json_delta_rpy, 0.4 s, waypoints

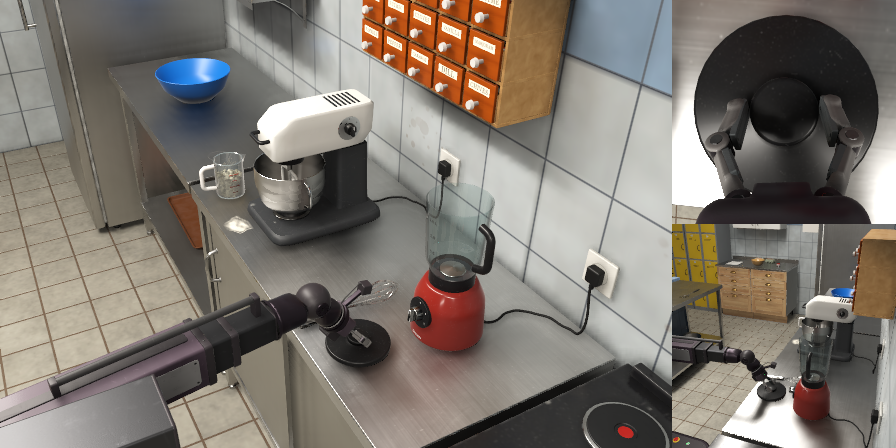R 142 -696 40, 8 -60 -80, -99 -13 0, 51. Camera -845 -122 1074, 74 -39 -54, -47 -88 0

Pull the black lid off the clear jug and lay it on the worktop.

{"arm": {"position": {"x": 0.0, "y": 0.0, "z": -1.6}, "rotation": {"roll": 0.0, "pitch": 0.0, "yaw": -0.2}, "grip": 1.00}}
